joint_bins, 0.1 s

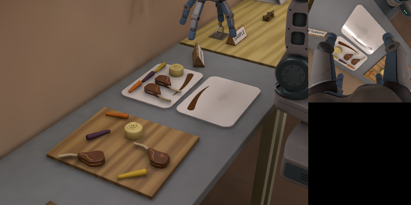R joints 11 -20 -3 84 0 99 -81, 518 16 267, 0 0 -100, 0 100 0, 160, tips 0 -93 158, 93 0 158, 0 93 158, -93 0 158. Torso joints 551. Base. Camera -112 1149 772, 51 -68 -53, -80 -60 -1

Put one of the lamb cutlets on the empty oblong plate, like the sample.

128 128 128 128 128 128 128 255 128 128 128 128 128 128 128 128 128 128 128 128 128 128 128 128
